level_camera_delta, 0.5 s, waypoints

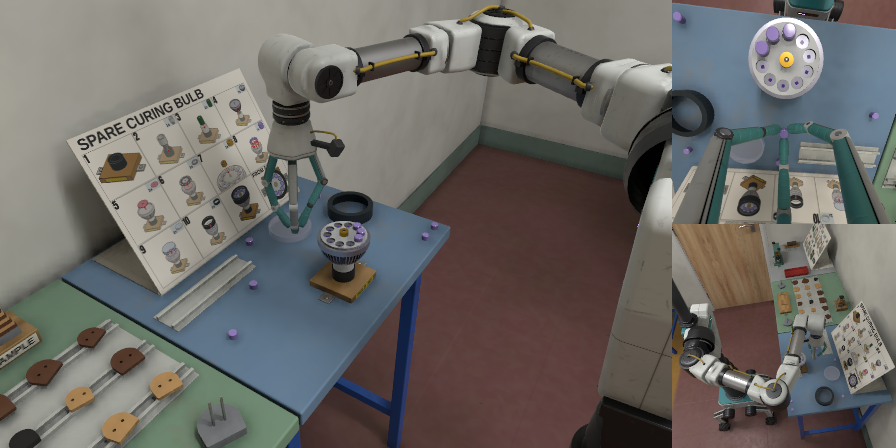R -73 549 788, -1 100 -1, -84 -2 -54, 12, tips 0 -12 199, 10 6 199, -12 7 199. Base. Camera 644, 0 57 82, 100 0 0

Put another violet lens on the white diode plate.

R594461484496500501488t500502500i496498499m503498499 B500500500
